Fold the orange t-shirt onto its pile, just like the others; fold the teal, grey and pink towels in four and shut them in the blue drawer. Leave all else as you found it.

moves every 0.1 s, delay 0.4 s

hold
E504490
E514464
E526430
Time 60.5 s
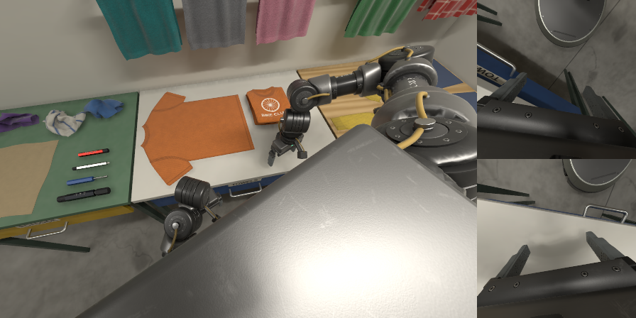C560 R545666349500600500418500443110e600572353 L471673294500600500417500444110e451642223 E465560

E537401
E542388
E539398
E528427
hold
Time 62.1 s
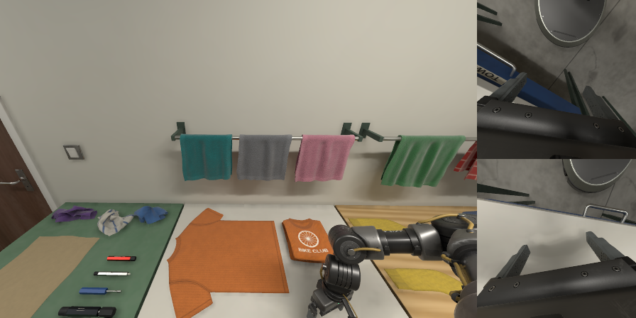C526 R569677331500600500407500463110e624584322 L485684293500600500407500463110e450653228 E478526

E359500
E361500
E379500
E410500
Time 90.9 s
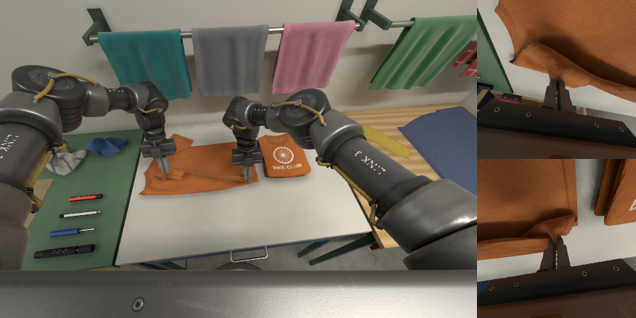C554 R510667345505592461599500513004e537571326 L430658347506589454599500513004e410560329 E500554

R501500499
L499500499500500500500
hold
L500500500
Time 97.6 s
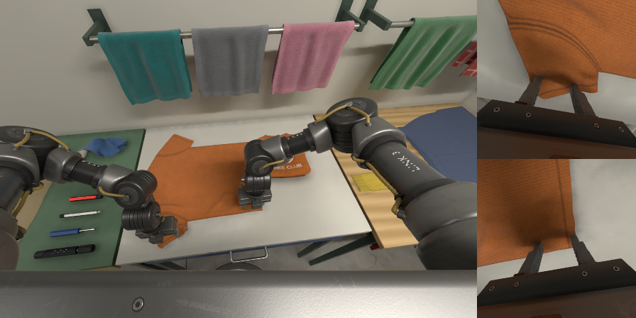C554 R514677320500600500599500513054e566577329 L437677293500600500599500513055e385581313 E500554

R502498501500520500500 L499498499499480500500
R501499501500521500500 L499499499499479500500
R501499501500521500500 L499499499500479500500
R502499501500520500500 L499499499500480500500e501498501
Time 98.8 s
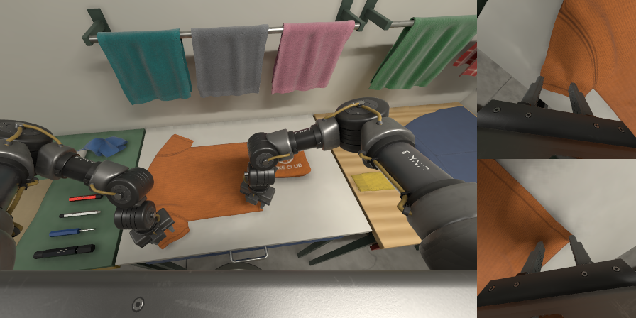C554 R516672321500600500587500451048e571577329 L436672291500600500572500570049e384578313 E500554

R501500501500521500500 L500500499500479500500
R501499501500520500500 L499499499500479500500e501497502
R501500500500520500500 L499500499500480500497
R502500501500520500500e500497501 L499499500500480500500
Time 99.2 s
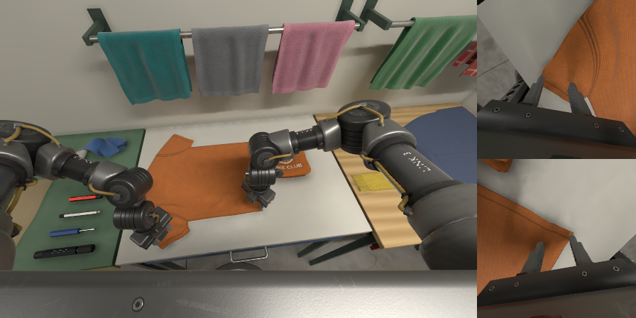C554 R517672321500600500570500429047e572578329 L436672291500600500549500587046e383578313 E500554

R502500501500521500500 L500500499500479500500
R501499501500521500496 L500500499500479500500
R501500500500520500500 L499500498500480500500
R501500501500519500500e500497501 L499500499500481500500
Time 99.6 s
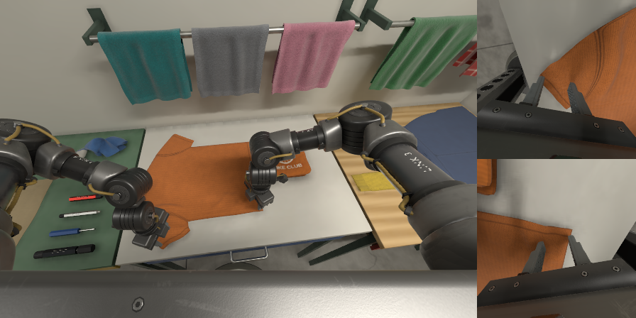C554 R518672322500600500548500412045e573578329 L435672291500600500523500597046e384577313 E500554

R501503501500513500500e498494502 L499503498500487500500
R501506501 L499506498
R501511501e498503499 L498510497
R501512501e499504499 L498512497
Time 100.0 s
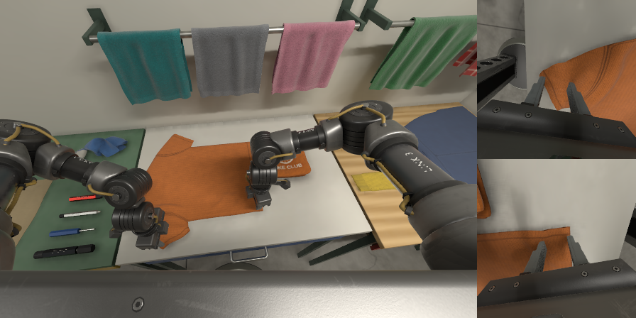C554 R518672322500600500521500402041e573578329 L435672290500600500495500600043e383577313 E500554

R501509500 L499509497
hold
L500500500500500500497
hold
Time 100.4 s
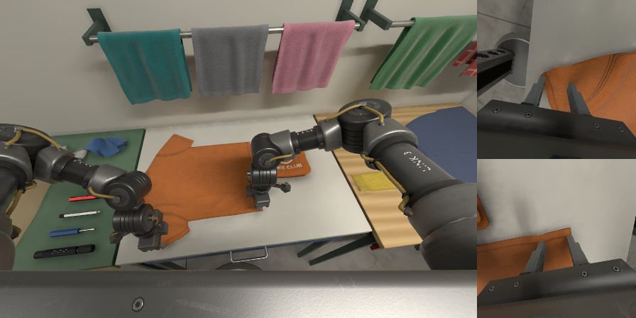C554 R519675323500600500513500401041e572577329 L434675289500600500486500599043e382579312 E500554

hold
hold
hold
R500501500 L500501500
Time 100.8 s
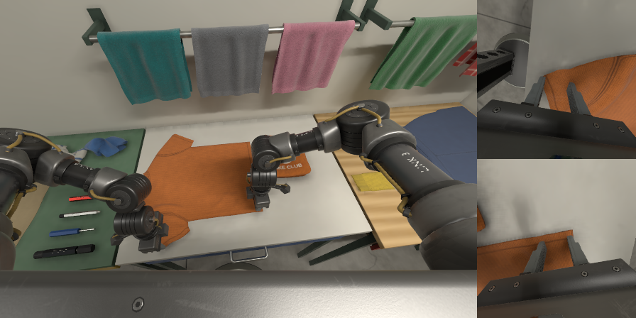C554 R519676323500600500513500401041e572578329 L434676289500600500487500599042e382581311 E500554

R500503500 L501503500
R500504500 L501504501
R500503500 L500504501
R500502500
R500502500500500500495 L500502500500500500496
R500501501
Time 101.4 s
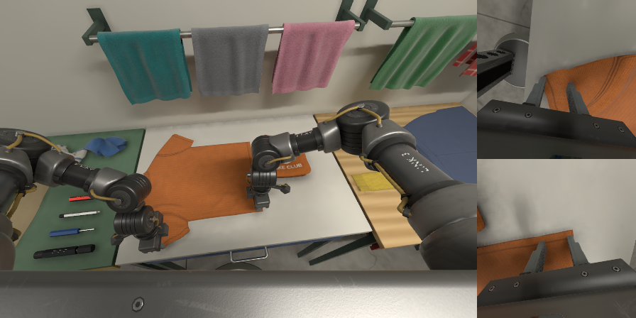C554 R519676323500600500513500401041e572579329 L434676289500600500487500599040e382581310 E500554

R500501502500500500490 L499502500500500500490
R500501503
R500501503500500500493 L500502500500500500490
R500501504 L500502500500500500490
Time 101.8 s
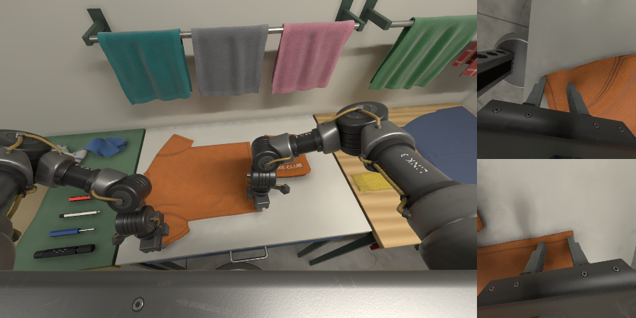C554 R519677323500600500513500401041e572579329 L434677289500600500487500599040e381582310 E500554

R499501503500500500494 L500502500500500500490
R499501503 L499502500500500500490
R500501503500500500494 L499502500500500500491
R500501503
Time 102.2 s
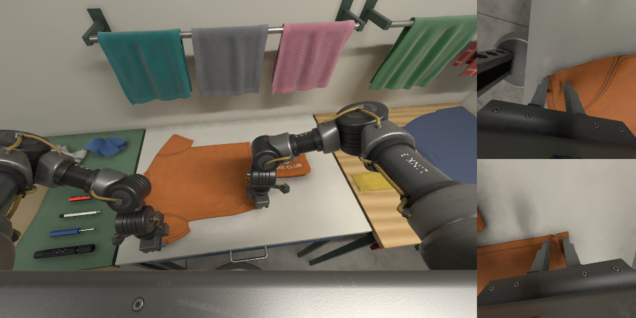C554 R519677324500600500513500401025e572579329 L434677289500600500486500599030e381582310 E500554

R500502503500500500495 L500502500500500500496
R499501503
R500501504500500500495 L500502500500500501495
R500502504
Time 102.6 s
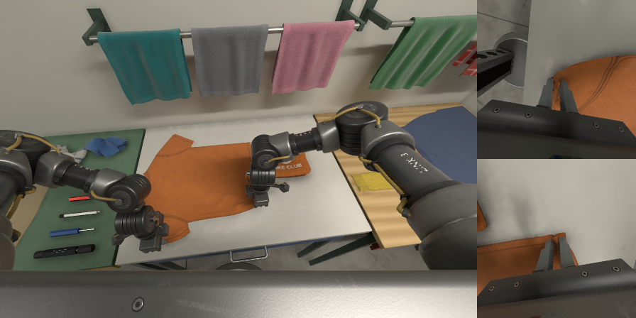C554 R518677325500600500513500401013e572579329 L434677289500600500486500599012e381582310 E500554

R500502503
R500501502
hold
hold
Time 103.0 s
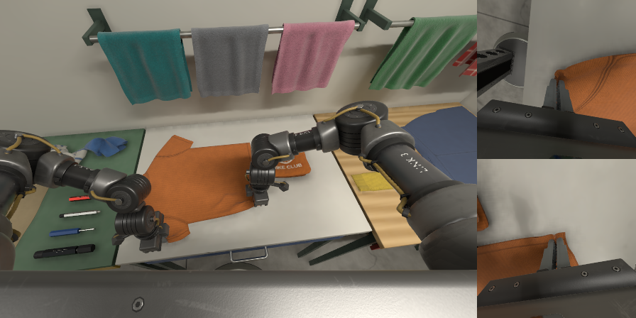C554 R518677326500600500513500401004e572579329 L434677289500600500486500599003e381582310 E500554

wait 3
R500498502 L499494504
R500495503 L498486508
R500492504 L498481511
R500491503 L498481512
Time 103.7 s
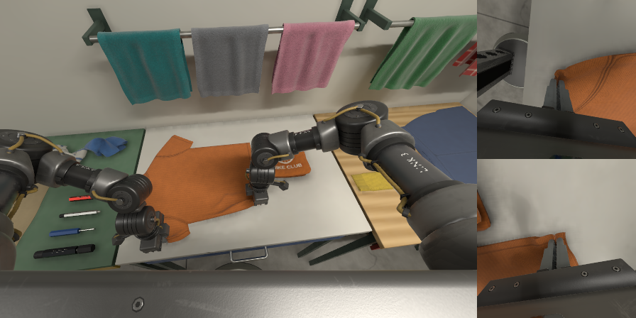C554 R518677326500600500513500401004e571579329 L434677289500600500486500599003e382582311 E500554

R499492504 L499482513
R499493504 L498482514
R499493505498500500500 L498483516498501499500e496477502
R499493505497500500500 L498484518497501499500
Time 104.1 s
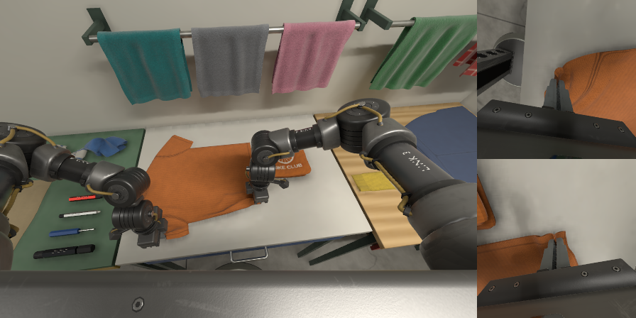C554 R518675327500600500513500401004e572577329 L434673292500600500486500599003e381578311 E500554

R499494506497500499500 L498484520496500499500
R500495506497500499500 L497483522497500500500
R500494506497500499500 L496483523497500500500
R499494506496500500500 L497485525497500500500
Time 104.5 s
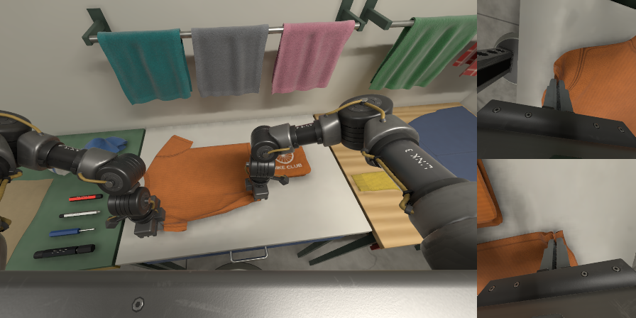C554 R518672329500600499513499401004e572575330 L433665298500600499487501599003e380570313 E500554

R498495507496500500500 L497487526496500499500
R498496508496500500500 L497489527496500499500
R499497507497500499500 L496492526497500499500
R499498507497500499500 L496495526497500500500
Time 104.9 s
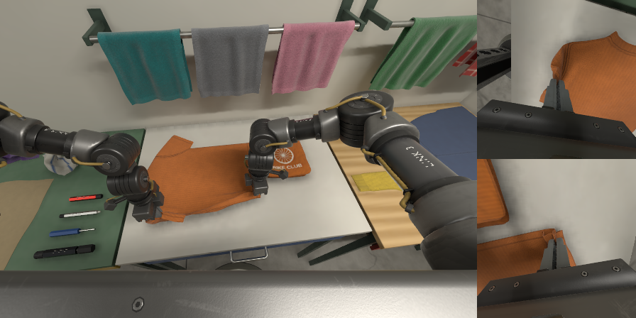C554 R518670331501600495513494401004e571573330 L432659307501600494487506599003e378562313 E500554

R500499506496500499500 L497498525496500500500
R500500506495500500500 L497500525495500500500
R500501506495500500500 L497503524495500499500
R499502505495500499500 L497506524495500499500e512500509
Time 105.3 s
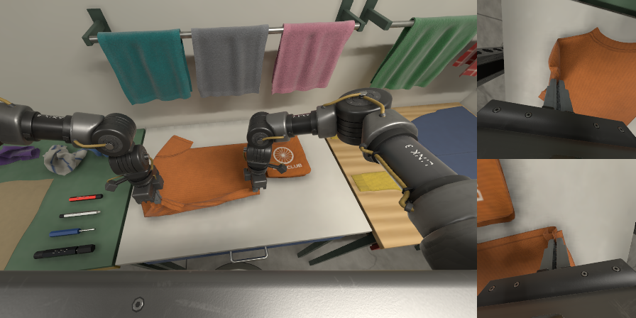C554 R517668334501599489513489401004e569572330 L430655317502599489487511599003e377557313 E500554

R499502505495500499500 L497509524495500499500
R499502505495500499500 L496510525496500500500
R500502506495500499500 L496512525496500500500
R500504505495500499500 L496515525495500500500
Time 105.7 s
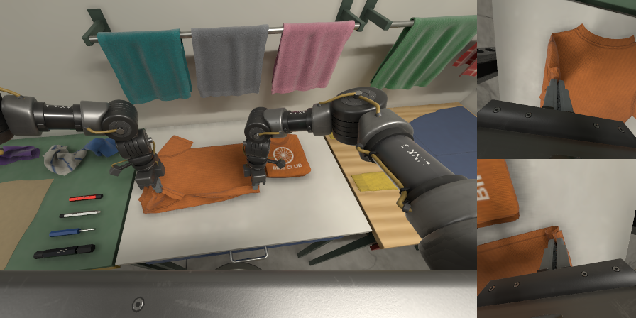C554 R517669337502599483513483402004e566571331 L429655327503598483487518598003e380556315 E500554

R500505505495500499500 L497518525495500499500
R499505505495500499500 L497518524496500499500
L498513516497500500500
hold
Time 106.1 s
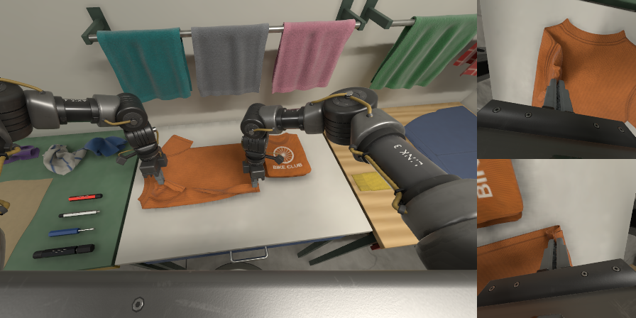C554 R517668339503597477513477404004e562572331 L428658336503597477487523596003e386557319 E500554

hold
hold
hold
R500500500499500500500
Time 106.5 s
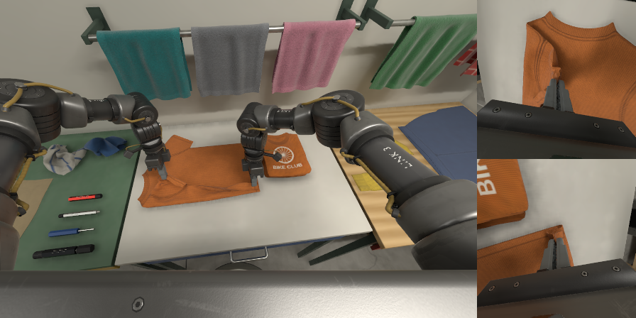C554 R516670340504596471512471405004e557573329 L427665345504595470487530595003e396562323 E500554

hold
hold
hold
hold
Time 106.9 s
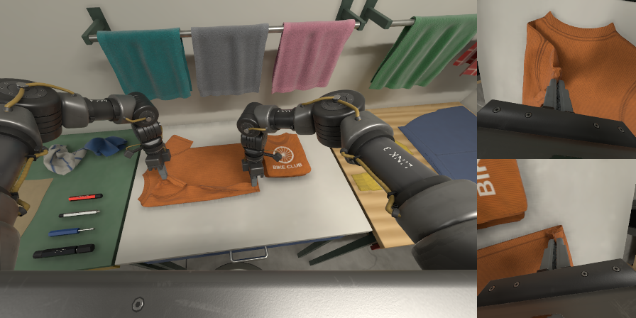C554 R516670340504596471512471405004e556573330 L427664345504596471487529595003e396562324 E500554

R500502500 L499508505
R500505501 L498515511
R500507501 L498519514
R500506501 L499515514
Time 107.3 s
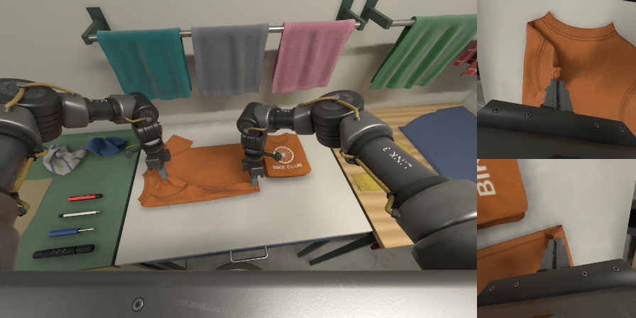C554 R516670340504595471512470405004e556573330 L427665345504596471487529595003e396562324 E500554

R500505500 L499512510
R500503501501500500510 L499507508501500500510
R500501502502500501506 L499503506502500500507
R499500503504500501513 L499501506504500500515
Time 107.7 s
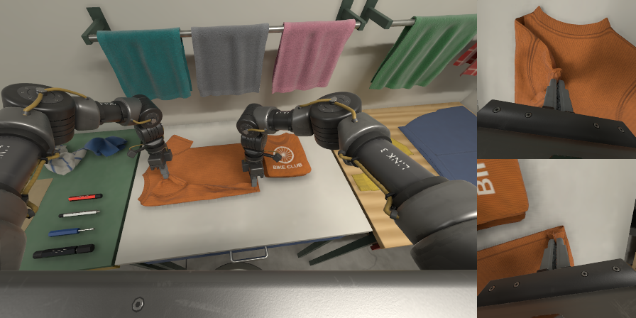C554 R516672341504595471512470405004e555574330 L426669348504595470487530595003e400566325 E500554

R499500504504500501500 L500500505505500501500
R499501504505500500518 L500500505505500501514
R500500505505500500500 L500500505505500501500
R500500506505500501500 L499500505505500500500
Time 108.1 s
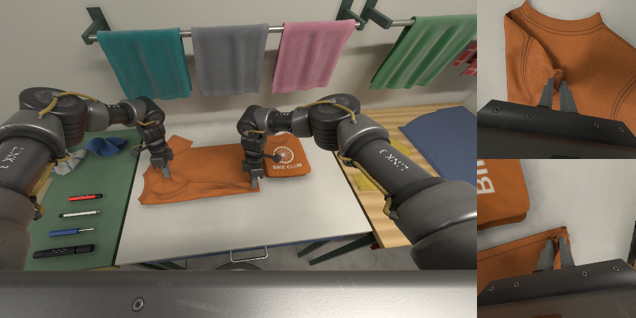C554 R516673341503596472513472405009e555575329 L426673352504596472487528595013e404569326 E500554

R499500509505500501500 L499499507505500500500
R499501510505500501500 L498499509505500501500
R498501514505500501500e496495501 L498500512505500501500
R498501517505500501500e495496500 L498500514505500501500
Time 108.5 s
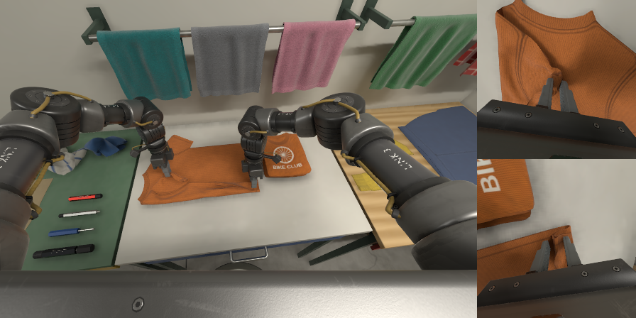C554 R516673343503598479513478403027e557574330 L426673354503598479487522597022e402568325 E500554

R497500520505500501500 L498500516504500500500
R497501520504500500500 L498500516504500501500
R499501514503500500500 L498500511
L500500505
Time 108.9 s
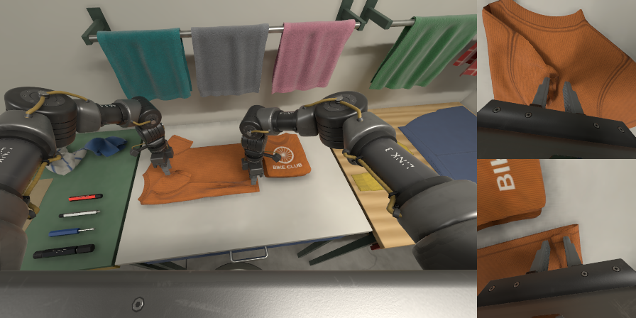C554 R516674347502599484513484402027e558574330 L425673358502599484487516598027e400567325 E500554

L500500500501500500500
hold
hold
hold
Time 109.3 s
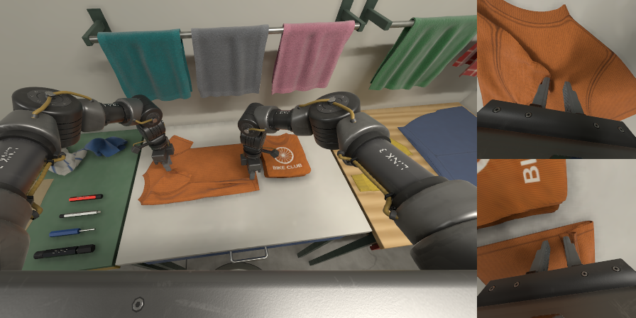C554 R514675354501599490513490401027e555574329 L424673363501599489487511599027e402568325 E500554

hold
R498499510501500500500 L499499507501500500500
R497498520503500500500 L498498514502500500500
R496496525504500501500 L498496517504500500500
R497495522504500501500 L497495514504500501500
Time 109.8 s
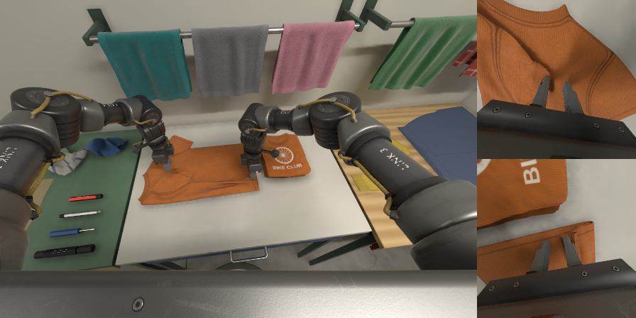C554 R515675354501600490513490401027e555574330 L424674364501600490487510599027e402568325 E500554

R497492519505500501500 L498492511505500501500
R498487517506500501500 L499489510506500501500
R499481515507500501500 L499484508507500501500
R499478511507500501500 L500481506507500501500e486482496
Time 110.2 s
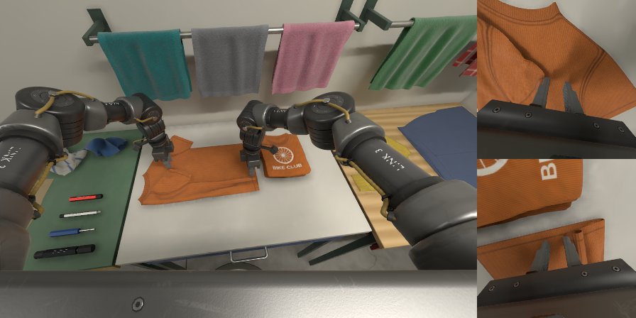C554 R514674360501600493513493401027e552574329 L424673368501600493487507599027e403568326 E500554

R499484507505500500500 L500487503505500500500
L500494501
L500500500500500500500
hold
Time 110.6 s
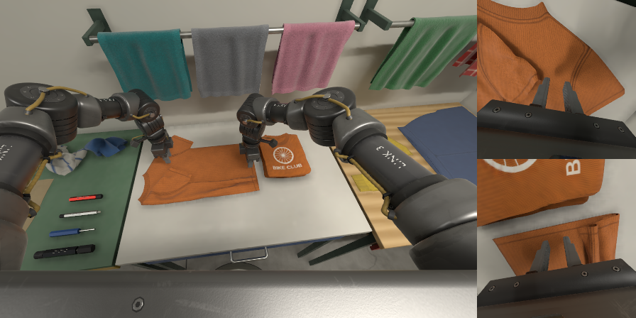C554 R513669367500600500513501401027e552570330 L423669372500600500487500599027e401565325 E500554

R500500500
R499500492 L501500488
R496500480 L503500468499500500500
R493501471499500500500 L503501452
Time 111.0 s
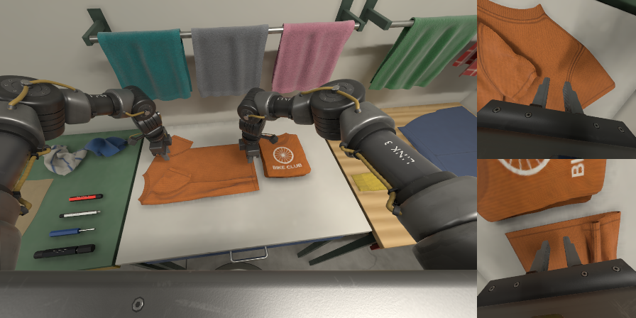C554 R513665369500600505513505401027e554567331 L423665373500600505487495599027e398561325 E500554

R492501468498500500500e506499501 L504501448499500500500
R493502471 L504503452498500500500
R494503474498500500500 L504504457
R495505476 L504505461498500499500e486502491
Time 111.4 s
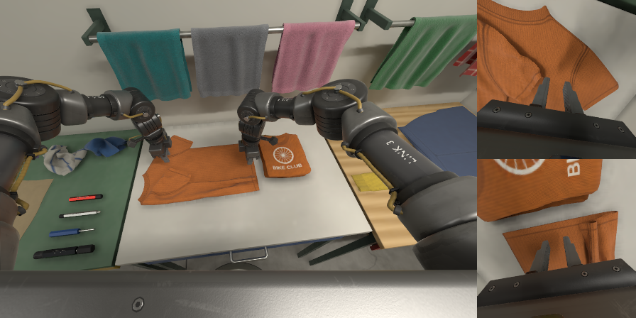C554 R512666366500600505513505401027e555567331 L423666368499600504487496599027e394561323 E500554

R495506478498500500500 L504505465498500499500
R495505481 L503505470
R496505484498500500500 L503505476498500500500
R497506487 L502507482
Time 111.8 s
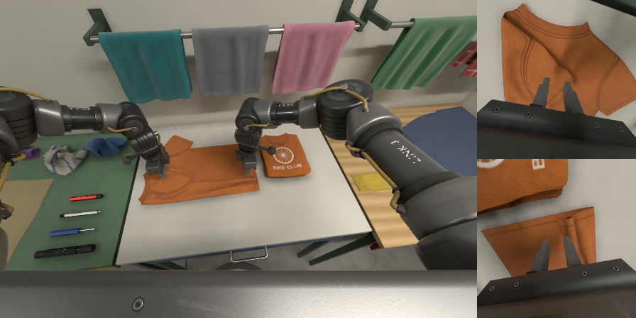C554 R509666355500600503513503401027e558568331 L425667349499600503487497599027e385562318 E500554

R498508489 L502508486
R499510491 L501510489
R499513492 L501512491
R499514494 L501514492
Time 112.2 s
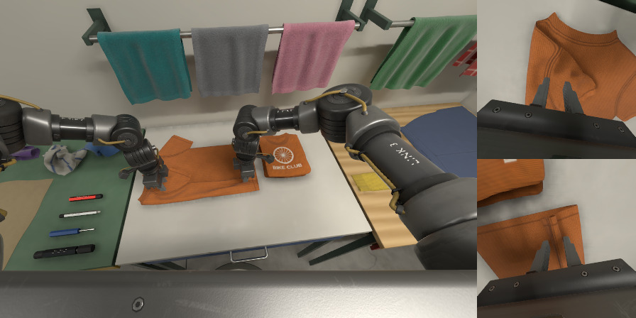C554 R507668348500600501513501401027e558570331 L426668338500600501487499599027e381563316 E500554

R499515496 L501515494
R499513497 L501513497
hold
L500502500
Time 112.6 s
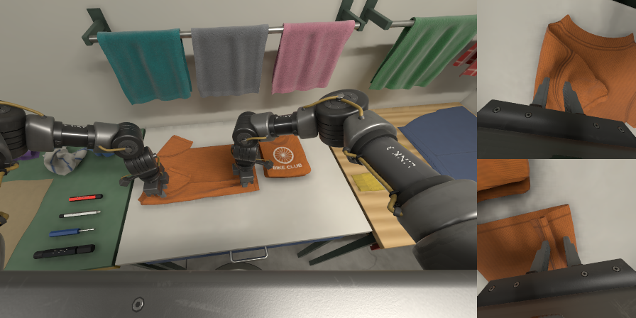C554 R506671343500600500513500401027e558573330 L427672332500600500487500599027e381566315 E500554

hold
hold
L500501499
R501501495 L501501495
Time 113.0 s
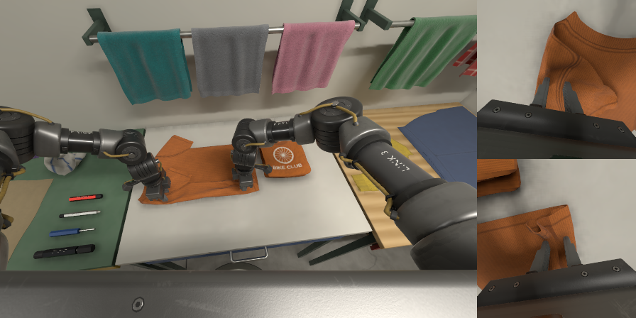C554 R506677342500600500513500401027e557576329 L427677331500600500487500599027e382569314 E500554

R502501490 L501501490
R503502487 L501501487
R503501487 L501501486e499500499
R502501486 L502501486
R502502487 L502501487
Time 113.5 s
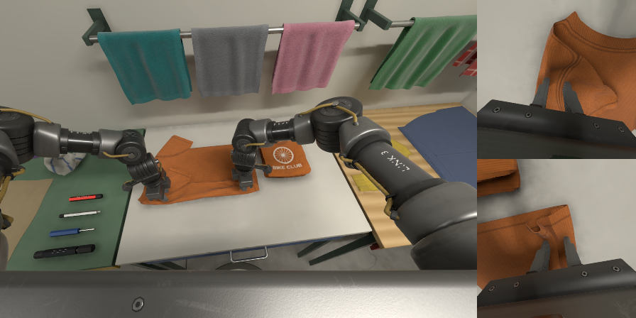C554 R506677342500600500513501401027e557576329 L427677330500600500487500599027e381569314 E500554

R501502491 L501501491
hold
hold
hold
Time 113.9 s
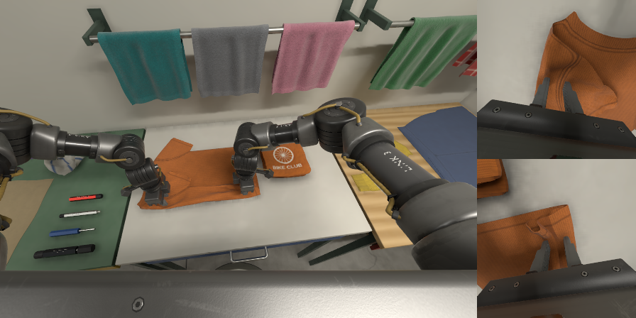C554 R507677337500600501513501401027e559577329 L428677325500600500487500599027e381569314 E500554

R501501493 L501501493
R502501486 L502501486
R503502481e503501500 L502501481
R504501481 L502501481
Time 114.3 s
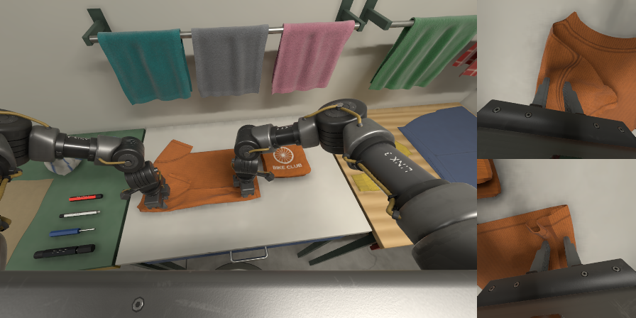C554 R507677335500600501513501401027e560578329 L428677323500600500487500599027e380570313 E500554

R504501481 L502501482
R503502481 L502501482
R503502481 L502501482
R503501482 L503501481
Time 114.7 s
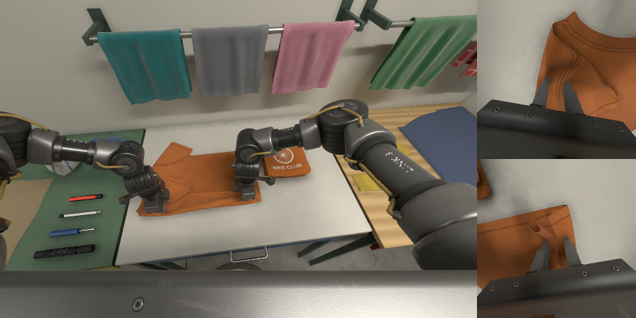C554 R507677331499600501513501401027e561578329 L429677319500600500487500599027e380570313 E500554

R503501481 L502501481
R503502482 L502501481
R503502481 L502501481e501503500
R504501482 L502501481
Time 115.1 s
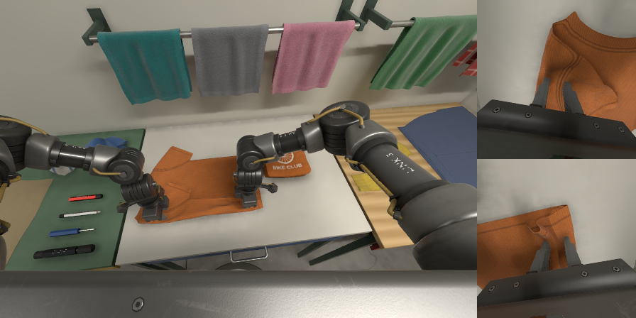C554 R508677323499600501513501401027e562579329 L430677311500600501487499599027e379572311 E500554

R504501481 L502501481
R504502482 L502502482
R502502488 L501501488
hold
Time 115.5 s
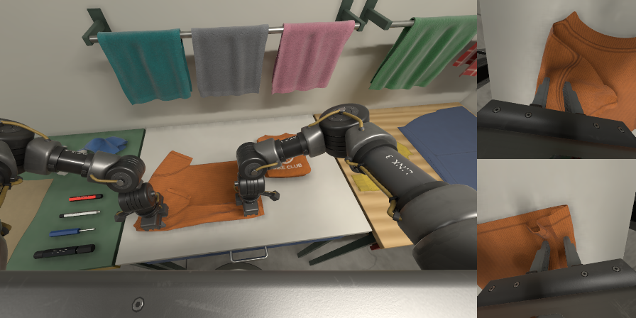C554 R509677317499600501513501401027e563580328 L430677305500600501487499599027e379574311 E500554

hold
hold
R501492501 L500492501
R501483502 L499483503
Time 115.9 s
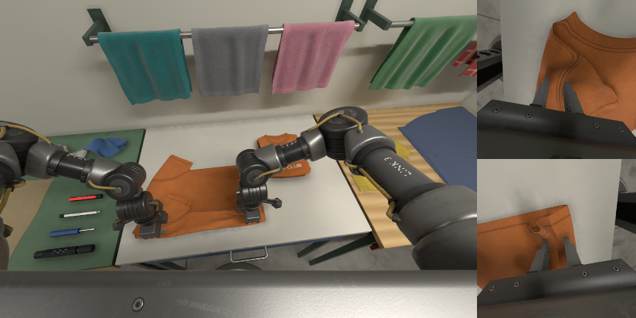C554 R510677311499600501513501401027e563582328 L431677299500600501487499599027e379575311 E500554

R501479505 L499479507
R501482507 L499482509
R501488512 L499489514
R501494515500500500503e502489503 L498493520500500500503
